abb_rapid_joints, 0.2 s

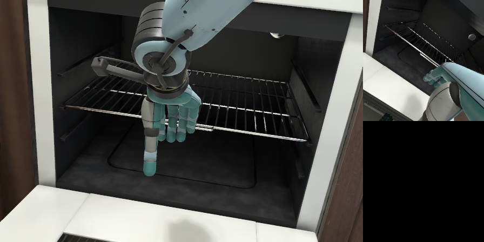R joints 85 18 71 42 126 -35 -88, 238 -768 550, 0 0 -100, -70 -71 0, 114, tips 18 -13 147, 25 124 148, 5 125 149, -15 125 145, -33 123 122. Camera 599 -251 879, -57 -72 -39, -80 59 9
MoveAbsJ [84.8,17.6,71.4,42.5,126.3,-34.9,-88.3], vmax, fine, tool0;
g_MoveTo 114.2;
Set_thumb [17.9,-12.8,146.9];
Set_index [25.1,124.1,148.4];
Set_middle [5.0,125.0,148.7];
Set_ring [-14.9,125.1,144.7];
Set_little [-33.4,123.0,122.4];

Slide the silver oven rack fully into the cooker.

Stop;
